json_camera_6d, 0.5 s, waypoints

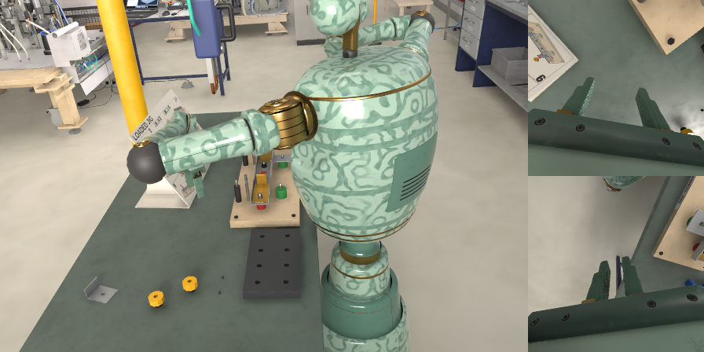R 258 -261 1622, 8 86 51, -89 29 -36, 20. L -208 38 1383, 10 85 52, 53 40 -75, 63. Base. Camera 1693, -8 -86 -50
{"right": {"position": [0.258, -0.261, 1.622], "rotation": [0.451, 0.423, -0.786, -0.889, 0.289, -0.355], "gripper": 0.020}, "left": {"position": [-0.208, 0.038, 1.383], "rotation": [0.843, -0.348, 0.410, 0.529, 0.397, -0.750], "gripper": 0.063}, "base": [0.000, 0.000, 0.000]}

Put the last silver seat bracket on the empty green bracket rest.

{"right": {"position": [0.258, -0.261, 1.622], "rotation": [0.451, 0.424, -0.785, -0.889, 0.290, -0.355], "gripper": 0.020}, "left": {"position": [-0.334, 0.131, 1.269], "rotation": [0.634, -0.450, 0.629, 0.768, 0.271, -0.580], "gripper": 0.063}, "base": [0.000, 0.000, 0.000]}
